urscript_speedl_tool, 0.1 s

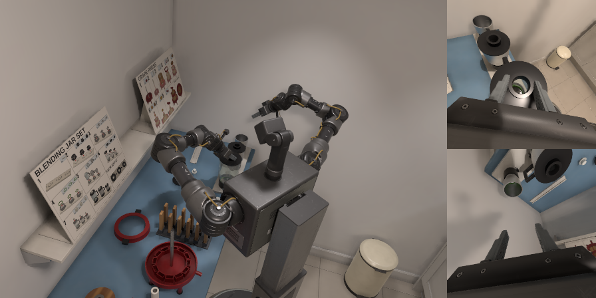R 302 1017 1702, -48 73 48, -71 0 -71, 56. L 157 1134 1457, 55 71 44, 62 0 -78, 49. Base. Camera 1364, 6 60 80, 99 -10 0

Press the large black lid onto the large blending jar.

speedl(in_tool([0.000, 0.000, 0.000, 0.00, 0.00, 0.00]), a=5) # right
rq_move(126) # right
speedl(in_tool([-0.019, -0.004, 0.017, 0.00, 0.00, 0.00]), a=5) # left
rq_move(164) # left
set_base([0.000, 0.000, 0.00])
